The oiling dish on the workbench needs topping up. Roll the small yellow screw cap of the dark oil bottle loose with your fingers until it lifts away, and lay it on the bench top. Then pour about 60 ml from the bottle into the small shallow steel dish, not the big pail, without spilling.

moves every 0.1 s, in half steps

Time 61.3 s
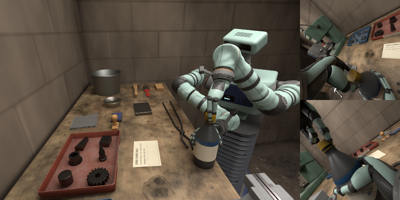C523 R549590362477508403403499523071t520501605i522586603m507583606e539565451 L549563365500600500546500589020t514482605i512437605m506463558e617566391

Lt489501500i510500500
Lt484496500i515504500
Lt484493499i515507499
Lt491491499i508508499
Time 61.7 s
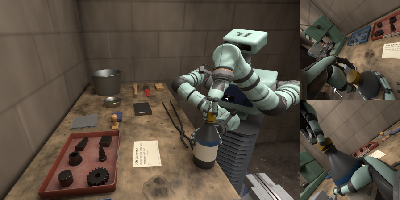C523 R549590362477508403403499523071t520501605i522586603m507583606e539565451 L549563365500600500546500589018t499481605i526439605m506463558e617566391

Lt502488500i500511499
Lt509485499i493514497
Lt511485498i492514496
Lt512491499i493511497
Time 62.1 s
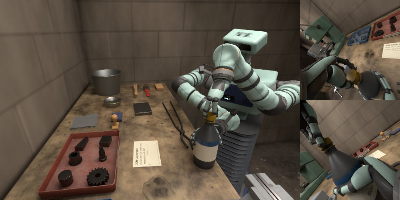C523 R549590362477508403403499523071t520501605i522586603m507583606e539565451 L549563365500600500546500589006t498473604i527445605m506463558e617566391

hold
Lt512491499
Li494512496
Lt510489498i494512496
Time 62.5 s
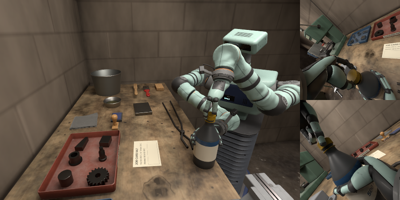C523 R549590362477508403403499523071t520501605i522586603m507583606e539565451 L549563365500600500546500589011t502476605i525444606m506463558e617566391

Lt510489498i494512496
Lt510488497
Li495512496
hold
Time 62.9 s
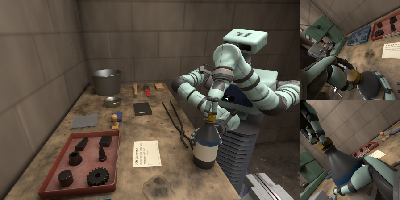C523 R549590362477508403403499523071t520501605i522586603m507583606e539565451 L549563365500600500546500589013t505478605i522442606m506463558e617566391

Lt503489498i498509497
Lt498498499i501501499
Lt495503500i503496500
Lt498504500i500496500
